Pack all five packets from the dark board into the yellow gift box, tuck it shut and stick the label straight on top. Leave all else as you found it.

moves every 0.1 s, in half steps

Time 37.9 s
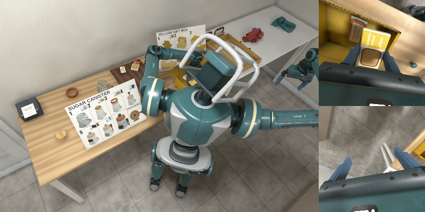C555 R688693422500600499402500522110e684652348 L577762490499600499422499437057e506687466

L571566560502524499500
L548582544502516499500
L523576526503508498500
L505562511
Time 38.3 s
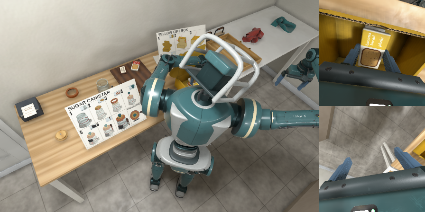C555 R688693422500600499402500522110e684652348 L586776497500600499416499446057e525699461

L496544505503500501500
L495530503501500502516
L497516502500500500500
hold
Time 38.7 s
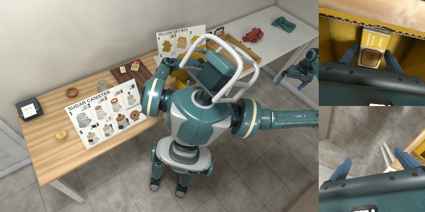C555 R688693422500600500402500522110e684652348 L586784497500600500416500446072e526703460

hold
hold
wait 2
L501446502
L495396499
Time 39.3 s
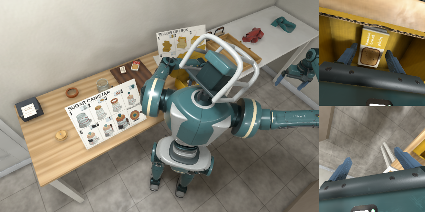C555 R688693422500600499402500522110e684652348 L586779497500600500416500446073e525700461

L463400485504502502500
L429428468505506504500
L404448458504508507500
Re499500498 L393462450504508507500e387448503
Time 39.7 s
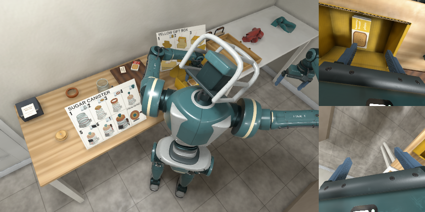C555 R688693422500600500402500522110e684652348 L576763493498600503414500449073e506687466

L383468447507508508500
L383472447507508508500
L382474452504508507500
L379476459504510507500
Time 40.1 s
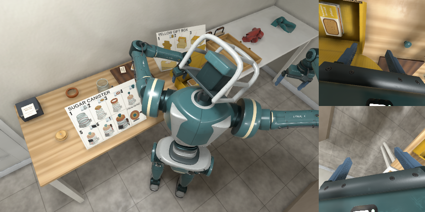C555 R688693422500600500402500522110e684652348 L548755481494599510411499455073e481678463

L374476469504510507500
L373478483505510504500
L379486517504508502500
L384496547501508502500e418498438
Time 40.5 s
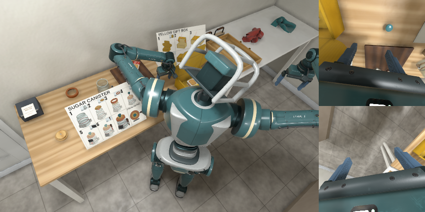C555 R688693421500600500402500522110e684652348 L521750479493599514408499461073e457677450

L390506565501506502500
L395512570503506501500
L395520570504504502500
L395524573505504501500
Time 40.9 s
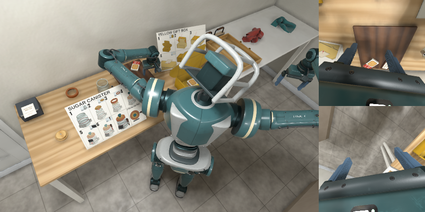C555 R688693422500600500402500522110e684652348 L498753494493598516406499465073e446679440

L395526573505504501500
L396526572507504503500
L398526571507504503500e500506500
L399526573508504502500
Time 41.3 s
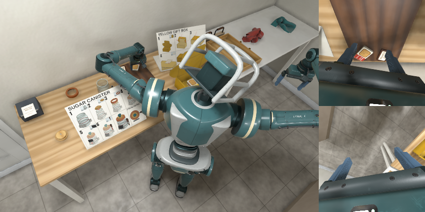C555 R688693422500600500402500522110e684652348 L475759510493598520405500468073e443681438

L399526573508504502500
L400528570507504503500
L415524563507504503500
L432520553505504501500
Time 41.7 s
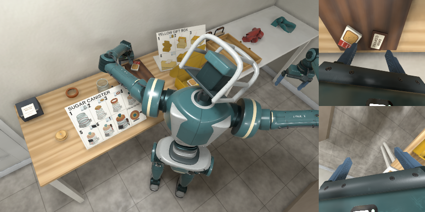C555 R688693422500600500402500522110e684652348 L454765525492597525404500471073e447686442

L460512531
L486504511
hold
hold
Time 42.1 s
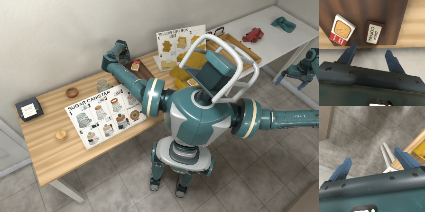C555 R688693422500600500402500522110e684652348 L448766528493596526404500472073e449688444

hold
hold
L500528504500500500503
L498556508
